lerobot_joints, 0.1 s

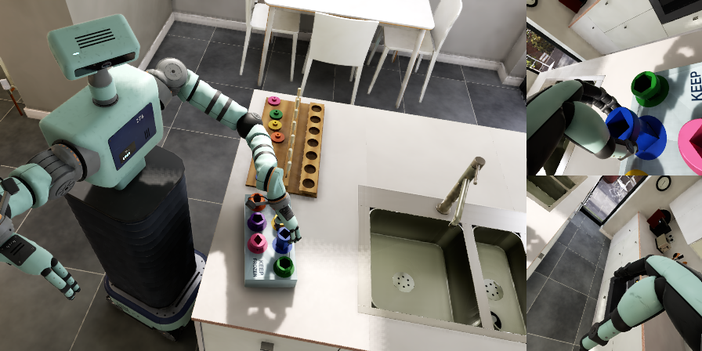R joints -18 106 70 93 148 -127 60, 314 -466 503, 0 0 -100, 100 0 0, 81, tips 13 -10 103, 18 89 104, 3 90 105. L joints 61 25 -45 82 63 -90 66, 576 38 122, 0 0 -100, -96 28 0, 42, tips 12 -10 104, 20 -65 105, 6 -65 106. Torso joints 357. Base. Camera 728 -578 1160, -24 59 -77, 89 46 8
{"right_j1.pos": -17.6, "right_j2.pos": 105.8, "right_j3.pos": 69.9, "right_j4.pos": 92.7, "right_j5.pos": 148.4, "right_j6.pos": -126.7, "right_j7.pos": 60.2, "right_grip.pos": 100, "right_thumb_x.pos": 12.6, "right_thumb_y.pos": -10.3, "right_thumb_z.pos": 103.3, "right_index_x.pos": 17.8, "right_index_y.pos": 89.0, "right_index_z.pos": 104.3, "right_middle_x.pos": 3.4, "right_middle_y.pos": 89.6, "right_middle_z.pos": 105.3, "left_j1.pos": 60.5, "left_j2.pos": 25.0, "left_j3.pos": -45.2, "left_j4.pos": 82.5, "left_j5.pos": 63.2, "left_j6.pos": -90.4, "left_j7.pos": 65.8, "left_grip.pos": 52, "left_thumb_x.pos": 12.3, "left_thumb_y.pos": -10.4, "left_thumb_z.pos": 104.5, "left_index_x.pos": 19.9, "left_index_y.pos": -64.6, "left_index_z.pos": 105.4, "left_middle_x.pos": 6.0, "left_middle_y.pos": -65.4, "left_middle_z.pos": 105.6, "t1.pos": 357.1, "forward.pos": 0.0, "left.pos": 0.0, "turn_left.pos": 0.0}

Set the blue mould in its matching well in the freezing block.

{"right_j1.pos": -17.6, "right_j2.pos": 105.8, "right_j3.pos": 69.9, "right_j4.pos": 92.7, "right_j5.pos": 148.4, "right_j6.pos": -126.7, "right_j7.pos": 60.2, "right_grip.pos": 100, "right_thumb_x.pos": 12.6, "right_thumb_y.pos": -10.3, "right_thumb_z.pos": 103.3, "right_index_x.pos": 17.8, "right_index_y.pos": 89.0, "right_index_z.pos": 104.3, "right_middle_x.pos": 3.4, "right_middle_y.pos": 89.6, "right_middle_z.pos": 105.3, "left_j1.pos": 58.8, "left_j2.pos": 24.2, "left_j3.pos": -46.3, "left_j4.pos": 81.0, "left_j5.pos": 60.3, "left_j6.pos": -86.9, "left_j7.pos": 64.5, "left_grip.pos": 33, "left_thumb_x.pos": 13.3, "left_thumb_y.pos": -25.5, "left_thumb_z.pos": 102.4, "left_index_x.pos": 19.0, "left_index_y.pos": -57.4, "left_index_z.pos": 104.5, "left_middle_x.pos": 5.8, "left_middle_y.pos": -57.6, "left_middle_z.pos": 104.2, "t1.pos": 357.1, "forward.pos": -0.1, "left.pos": -0.1, "turn_left.pos": 0.0}
